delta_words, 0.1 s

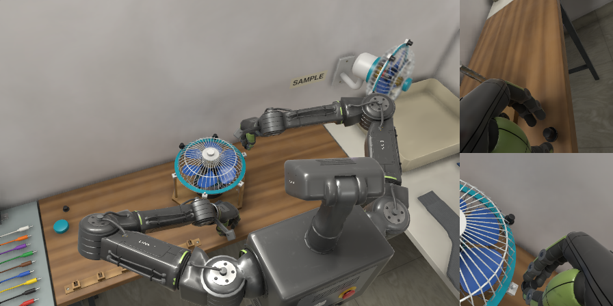R 120 1036 938, 0 100 0, -40 0 92, 5, tips 15 35 124, 24 54 125, 6 57 125, -10 42 56, -22 42 51. L 58 1184 696, 0 100 0, -68 0 -73, 28, tips 15 -25 124, 24 -68 125, 6 -68 125, -10 -40 66, -21 -39 60. Base. Camera 1222, 4 76 65, 100 -6 0

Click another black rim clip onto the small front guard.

R left 4 down 4 near 2 tipaway 0 close 5t501510497i498495498m500495498r500500500l500500500 L right 1 tipaway 0 close 1t500500500i500500500m500501499r500500499l499500500 B500500500
